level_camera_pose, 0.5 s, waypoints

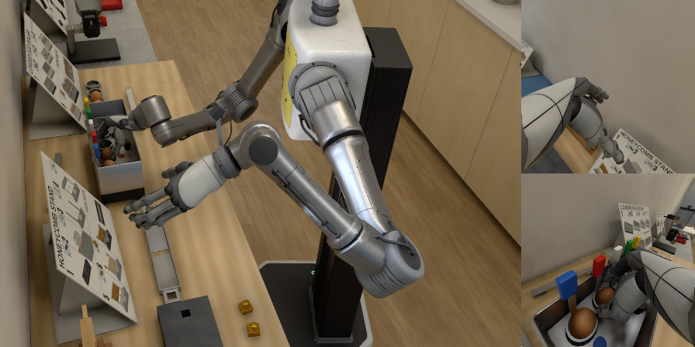R -400 1140 1415, -37 90 -22, -65 -8 75, 48, tips 13 18 134, 26 82 135, 7 84 136, -11 45 65. L -166 773 840, -76 56 33, 37 -5 93, 104, tips 9 10 133, 25 -112 135, 6 -113 135, -11 -113 131. Base. Camera 1267, 4 65 76, 100 -6 0
R400785604463590478435492575048t500500500i500500500m500500500r500500500 L458693460424556533537495593104t500500500i500500500m500500500r500500500 B500500500

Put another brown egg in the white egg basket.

R402765611463590478435492575051t500499500i500502500r501499505 B500501500
